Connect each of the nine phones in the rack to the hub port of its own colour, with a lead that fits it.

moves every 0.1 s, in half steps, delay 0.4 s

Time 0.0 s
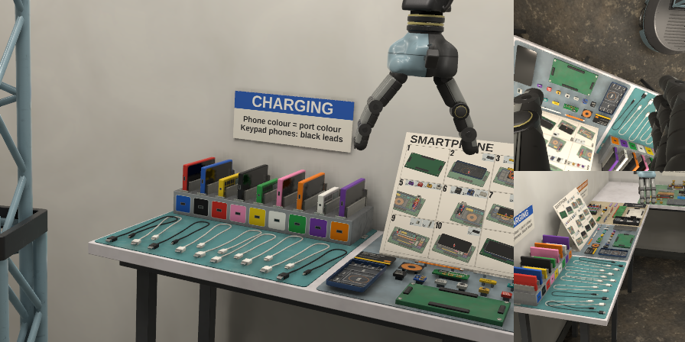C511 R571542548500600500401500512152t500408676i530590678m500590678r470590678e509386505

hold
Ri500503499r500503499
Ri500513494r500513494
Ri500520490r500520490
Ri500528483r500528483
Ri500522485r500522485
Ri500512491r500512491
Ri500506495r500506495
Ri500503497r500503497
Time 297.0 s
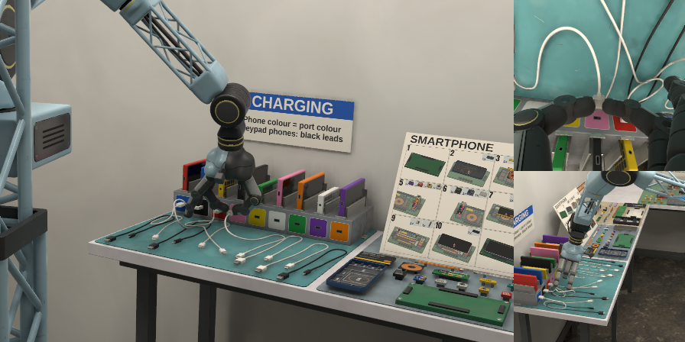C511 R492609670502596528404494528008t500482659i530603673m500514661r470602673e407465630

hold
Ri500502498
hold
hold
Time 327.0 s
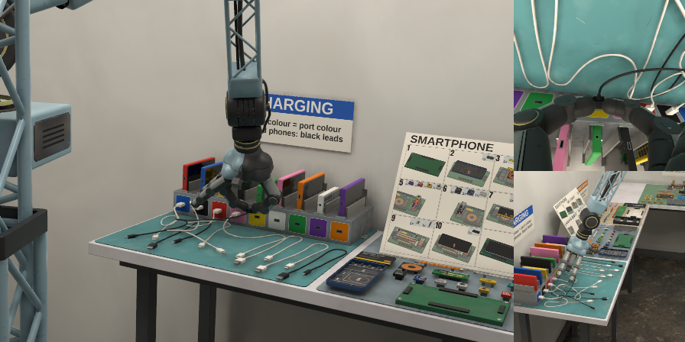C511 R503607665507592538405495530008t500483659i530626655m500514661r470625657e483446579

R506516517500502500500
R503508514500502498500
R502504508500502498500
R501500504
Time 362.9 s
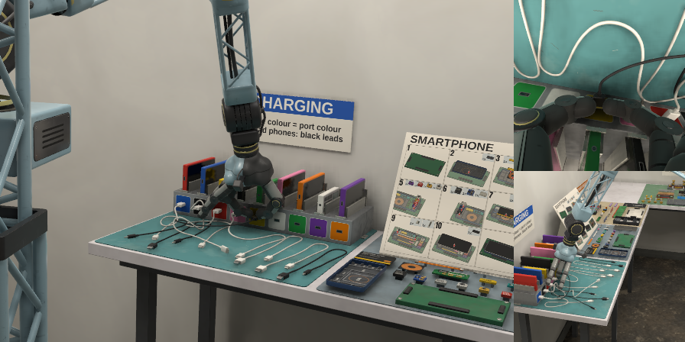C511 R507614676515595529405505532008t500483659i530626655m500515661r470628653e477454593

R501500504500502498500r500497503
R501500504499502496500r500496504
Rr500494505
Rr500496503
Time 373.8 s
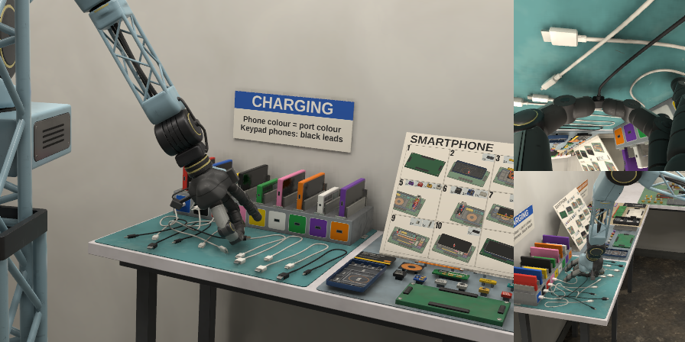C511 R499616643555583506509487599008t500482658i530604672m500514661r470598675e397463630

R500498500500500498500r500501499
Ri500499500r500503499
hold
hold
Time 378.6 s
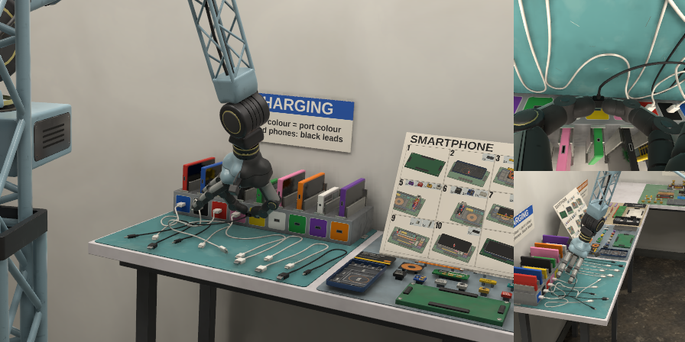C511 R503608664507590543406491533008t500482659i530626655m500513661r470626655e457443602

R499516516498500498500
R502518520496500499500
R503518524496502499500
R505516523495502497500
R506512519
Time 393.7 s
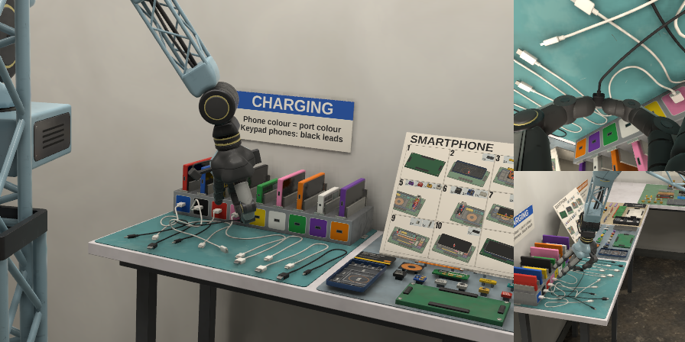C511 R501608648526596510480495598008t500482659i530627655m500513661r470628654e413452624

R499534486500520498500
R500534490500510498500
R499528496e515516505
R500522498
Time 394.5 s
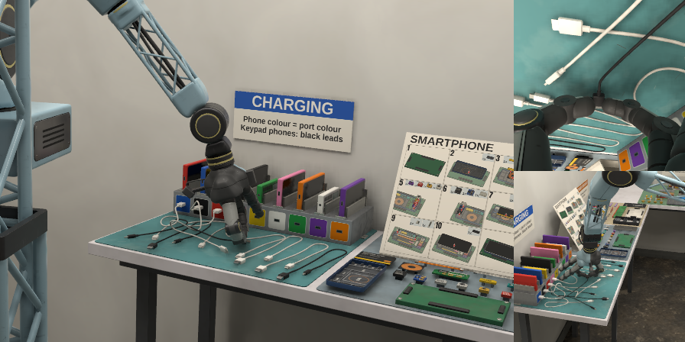C511 R500619643530595502511494599008t500482659i530627655m500513661r470628654e406465630

hold
hold
hold
hold
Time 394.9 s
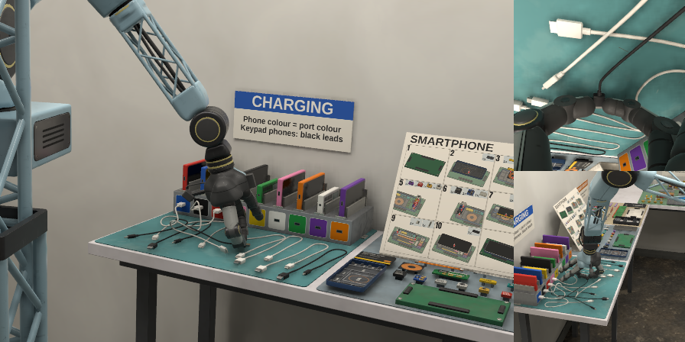C511 R500620643530595503511494599008t500482658i530627655m500514662r470628654e406465630

hold
hold
Rt500500499i500498502m500502498r500497503
Rt500496500m500506498
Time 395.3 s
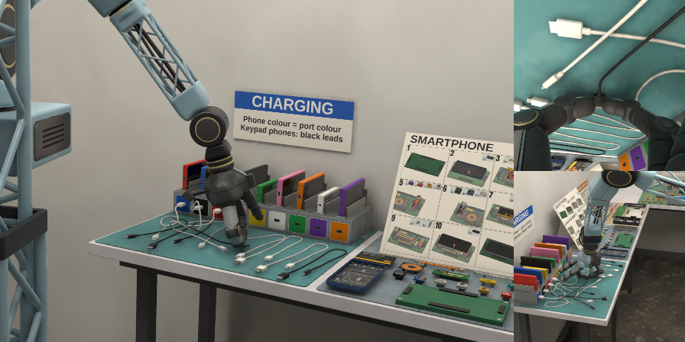C511 R500620643530595503511494599008t500482658i530627655m500514662r470628654e406465630

Rt500494500i500497502m500508498
Rt500495500
Rt500498500m500502500
Ri500501499
Ri500502499
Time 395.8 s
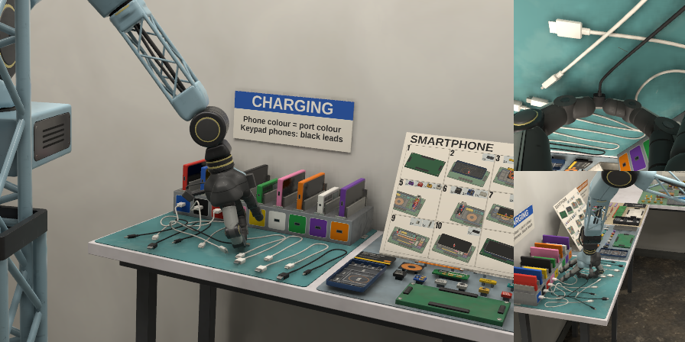C511 R500620643530595503511494599010t500482658i530625656m500515660r470626656e406465630

hold
hold
hold
hold
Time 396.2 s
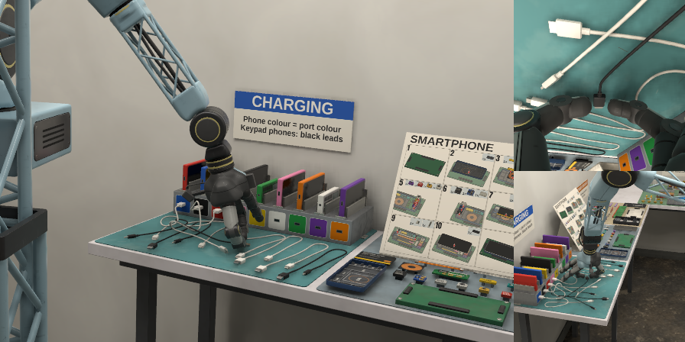C511 R500620643530595503511494599019t500478658i530624657m500520660r470625656e406465630

R498500500
R496502501
R496504501502500502500
R496504501
R498504500500502502500
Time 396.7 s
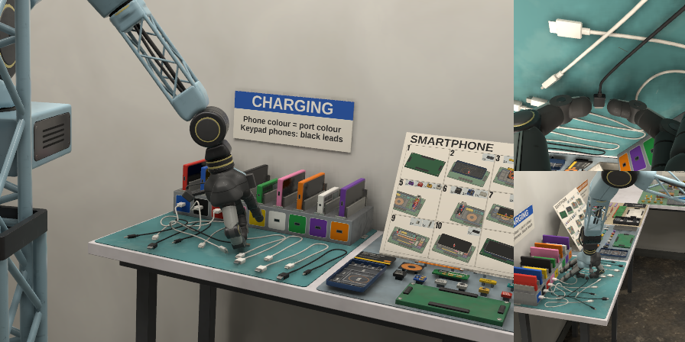C511 R500620643530595503511494599019t500478658i530625657m500520659r470625656e406465630

R496504501
hold
hold
Ri500499500
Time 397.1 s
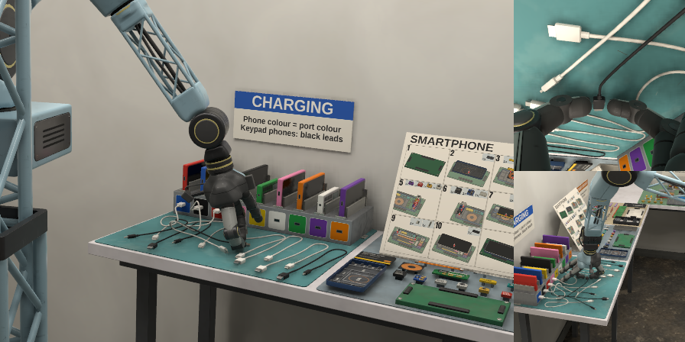C511 R500621643529596503511493599019t500478658i530625657m500520659r470625656e407465630

hold
hold
Rt500502501i500501499m500498501
Rt500504501m500496501
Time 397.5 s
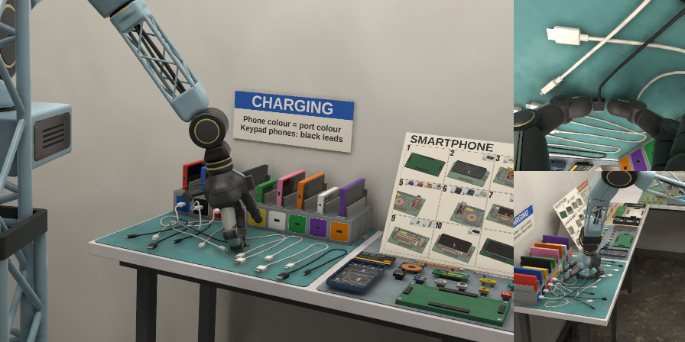C511 R499621643529596503512493599019t500478658i530625657m500520659r470625656e407466630

R500502500t500504500m500495500
Rt500504500m500495500
Rt500503500m500495500
Rt500499500m500498499r500499501
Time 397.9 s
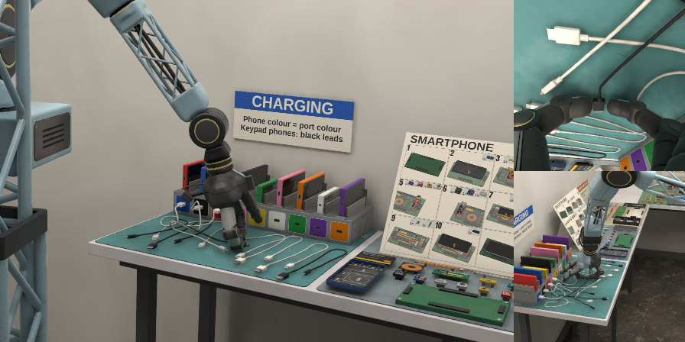C511 R499621643529596503512493599016t500480658i530624657m500519660r470625656e407466630

Rt500502499i500497503m500494497r500496503
Ri500496504r500494505
Rt500503499i500495505r500493506
Ri500492506r500493505
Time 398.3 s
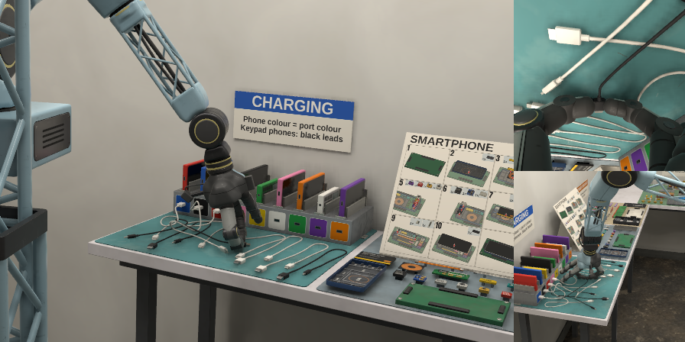C511 R499621643529596503512493599010t500482658i530624657m500515661r470625657e407466630

Ri500494505r500493505
hold
Ri500495504
Ri500497503
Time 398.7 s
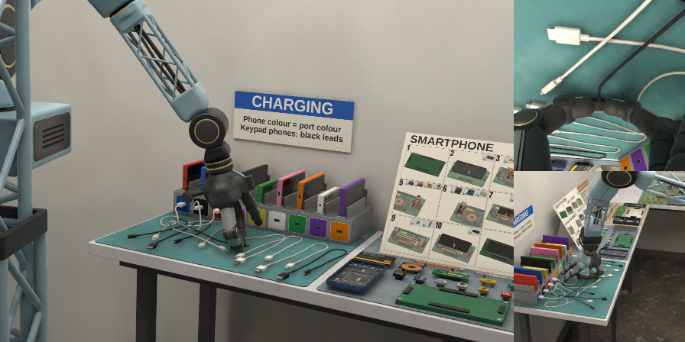C511 R499621643529596503512493599009t500482658i530620661m500514660r470618663e407466630

hold
Ri500499501r500499501
hold
hold
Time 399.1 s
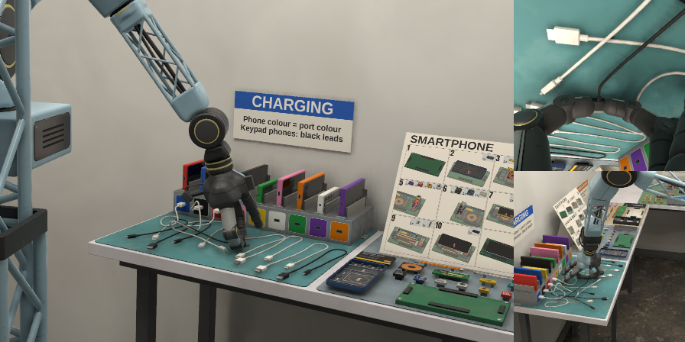C511 R499621643529596503512493599009t500482658i530618663m500514660r470613666e407465630

hold
R500498500499500496500t500504498i500499501m500493497r500497502
R500492500499500494500i500498502r500496503
R498486498498500490500t500505498i500497502m500492496r500495503
R498482498498500488500i500496503m500491496r500494503
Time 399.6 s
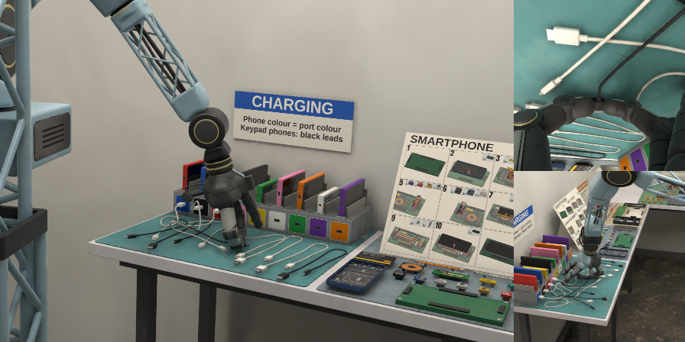C511 R499621643529596504512493599009t500482658i530618663m500514660r470612667e407465630

R498480498497500486500t500506497i500496503m500490495r500494504
R500480500499500488500t500505498i500497502m500493497r500492505
R500484500500500490500t500504498m500494497r500492504
R500488500498500490500r500497501
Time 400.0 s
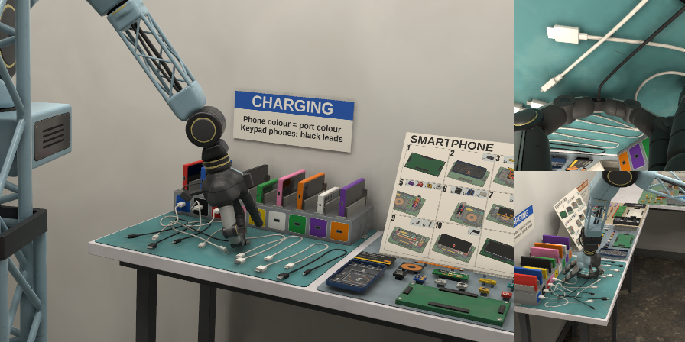C511 R499619643534594503511493599009t500482658i530613667m500514660r470608670e402464630

Ri500499500r500499500
R498498500i500499501r500499500
Ri500497501
hold
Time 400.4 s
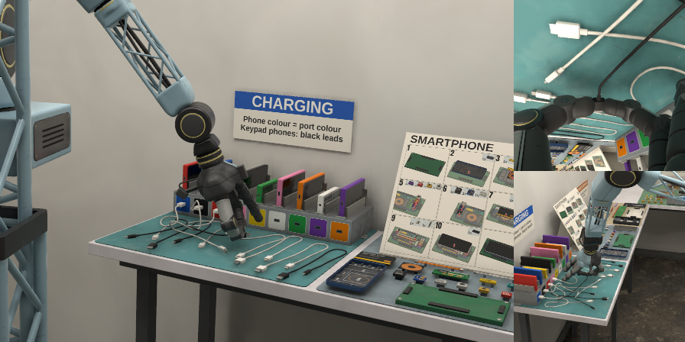C511 R499615643542591502511492599009t500482658i530609670m500514660r470599675e396464630

Ri500501499
hold
hold
R500492498t500505497m500492496r500502499
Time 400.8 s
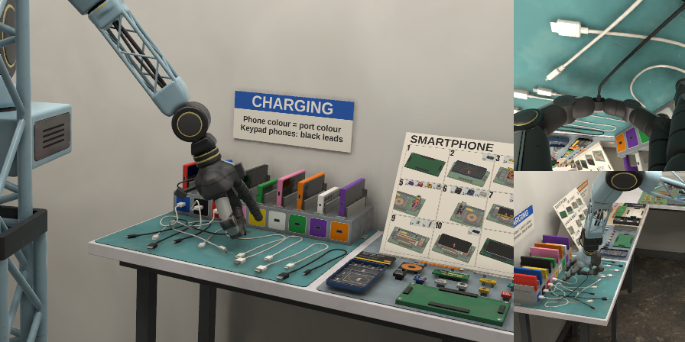C511 R499614643543590502511493599009t500482658i530606671m500514660r470597675e394465630

R498484498500498500500t500508496i500506496m500488493r500503499
R495480497498494500500t500510495m500484491r500501500
R494480493496488503500i500504497r500498501
R494482493495478507500t500510494i500502499r500496502
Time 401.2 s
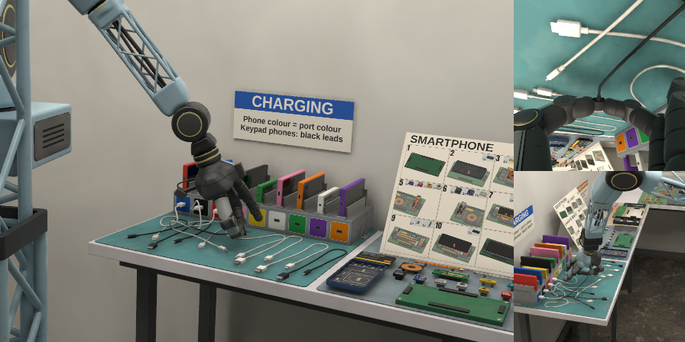C511 R499614643543590502511493599009t500482658i530605672m500514660r470597675e394464630

R497484495494470509500t500511493m500482489e581430467
R495488497494466509500t500513492m500479487r500498501e588432461
R496490501496464509500t500515491m500477485e584444462
R496492501496464509500m500476485e578454463
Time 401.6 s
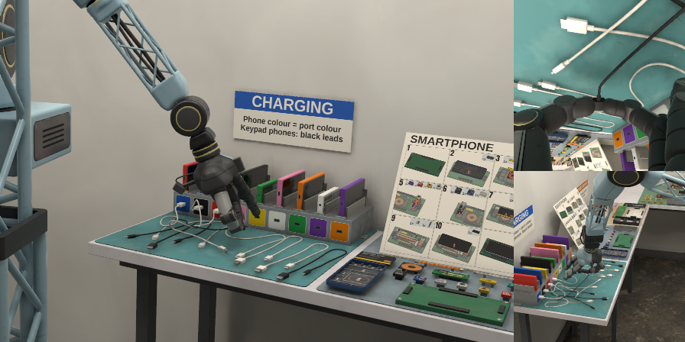C511 R498611642542591503506494600008t500482658i530607671m500514660r470599674e395460629

R498494502496464509500t500516490i500501499m500476484r500502499e574462464
R499494504498464509500i500502499m500475484r500503498
R499496506498464509500t500517490m500475483r500504498e559476469
R502494508499464506500t500517489i500499500m500474482
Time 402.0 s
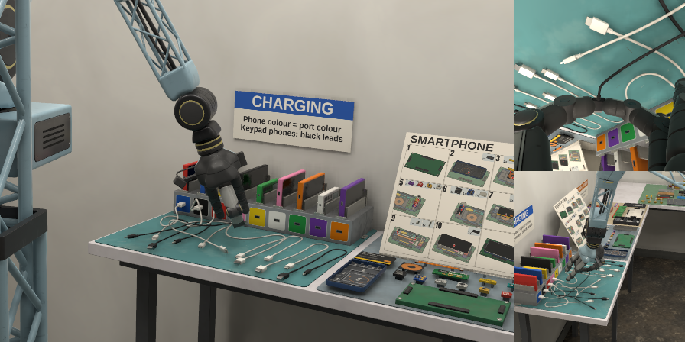C511 R497608642534593509478499598008t500482658i530608670m500514660r470596676e416444619

R501496512499464506500i500499500m500473482e543488479
R502496512499464506500e534494485
R501500514501464504500t500518488i500496502m500472481e532498487
R504498518503464504500t500519488i500494504m500471480r500499500e534500487
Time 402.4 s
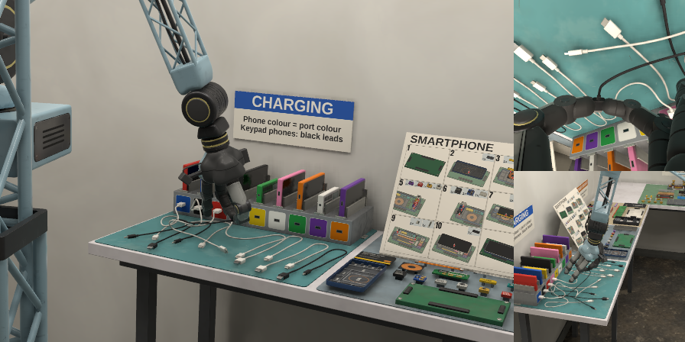C511 R496607643526595515452499588008t500483659i530610669m500514661r470599674e430438612

R508498519503464504500t500519487i500493504m500471479r500499501e534502487
R509500523503466504500e536504488
R507500525503466504500t500520487m500470478r500498501e533506491
R510500527504468501500t500520486i500497501m500469477
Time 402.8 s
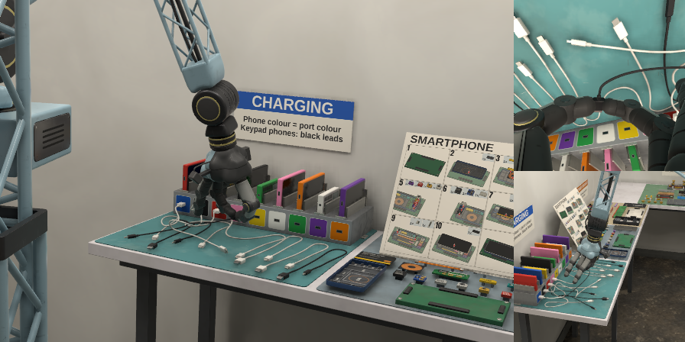C511 R496606646518596521431497572008t500483659i530606670m500514661r470600674e437438609

R510502529504470501500
R513502534504470501500t500521485i500496502m500468476r500498501
R516504536504474501500
R515508534504484501500
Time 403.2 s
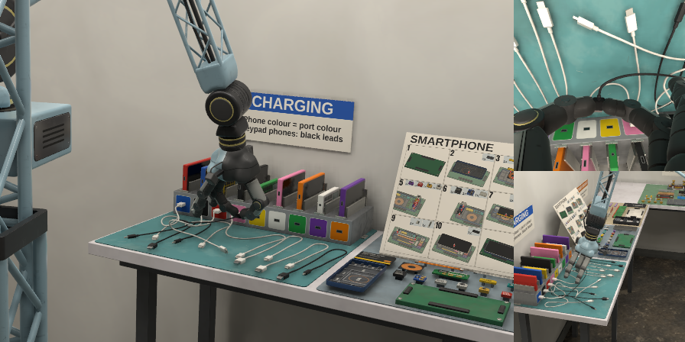C511 R498606651510596526414495551008t500483659i530601674m500514661r470598675e443439607

R514508530t500520487i500497501m500470478r500498501
R509506525t500517489i500495502m500474482r500495502
R506506519t500513492i500494503m500479487r500493503
Rt500510493i500495502m500483490r500495502
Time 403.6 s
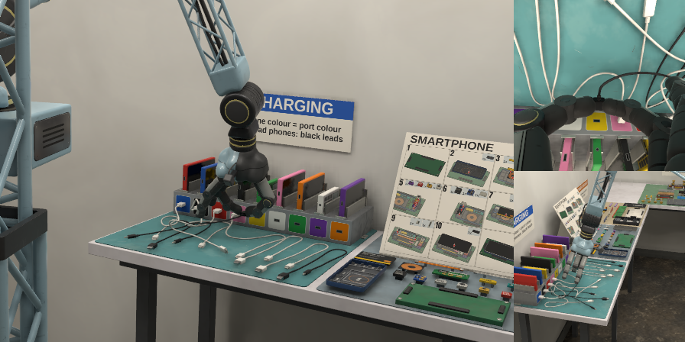C511 R501607659503595530406493532008t500483659i530597676m500514661r470596676e447443608

Ri500499500r500499500
R500498500i500502499r500503499
hold
Ri500508497r500508497
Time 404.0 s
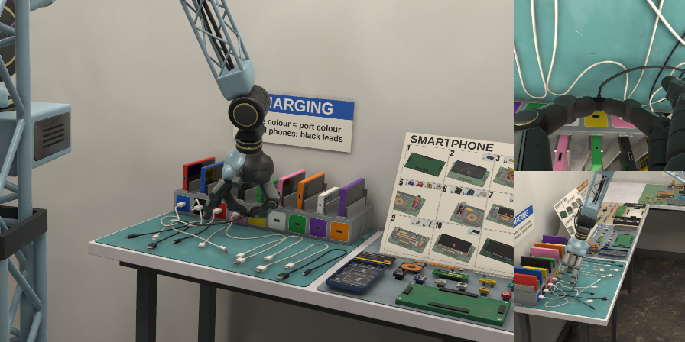C511 R503609664503595531405492531008t500483659i530592678m500514661r470591678e447447610

Ri500519490r500519490
Ri500519489r500519489
Ri500519488r500519488
Ri500518487r500518487
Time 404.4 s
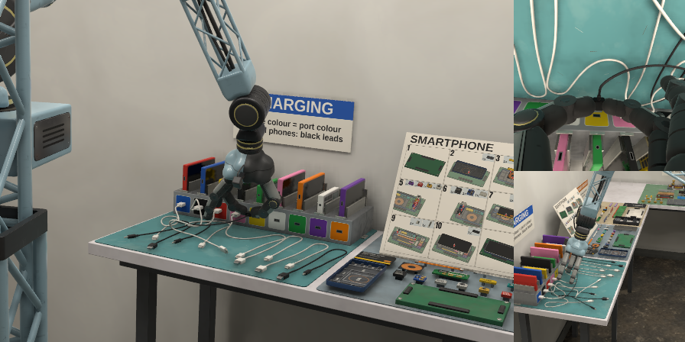C511 R503609664503595531405492531008t500483659i530594677m500514661r470594677e447446610

Ri500514488r500514489
hold
Ri500504496
hold
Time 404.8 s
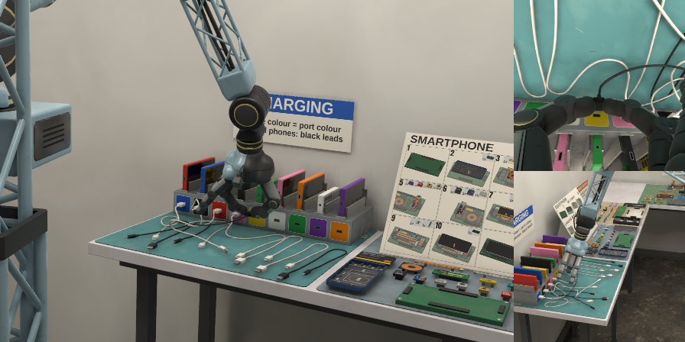C511 R503609664503595531405492531008t500483659i530618663m500514661r470618663e447446610

hold
R501504504
R502510510498500500500
R502516518496500499500
R501520522494500499500
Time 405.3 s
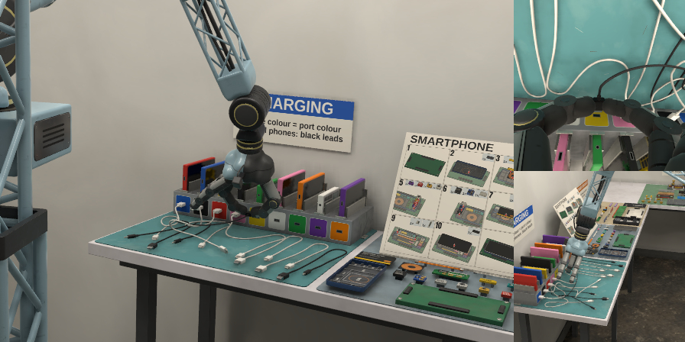C511 R503609664503595531405492531008t500483659i530626655m500514661r470626656e447446610

R503518524494500499500
R507516523494500499500
R507510521494500499500
R505506515
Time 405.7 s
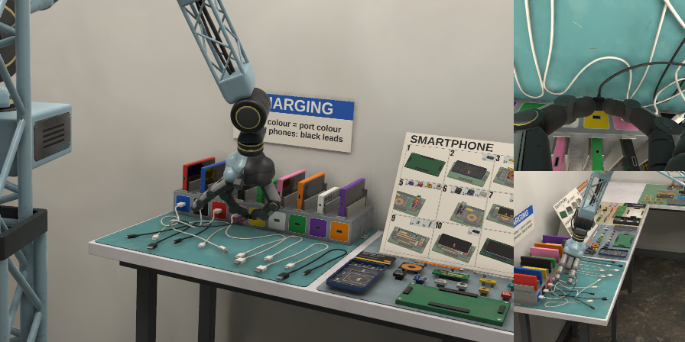C511 R503611666503596529405493532008t500483659i530626655m500514661r470626656e445449613

R504502507
hold
hold
hold
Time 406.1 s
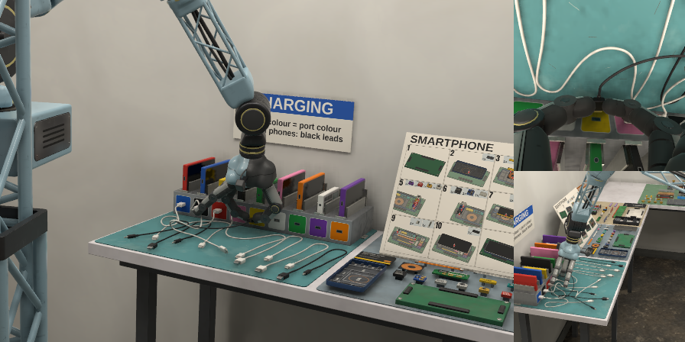C511 R505614671503597524405495532008t500483659i530626655m500514661r470626656e439457619

R501498504
R504496507
R504496509500500502500
R504498509
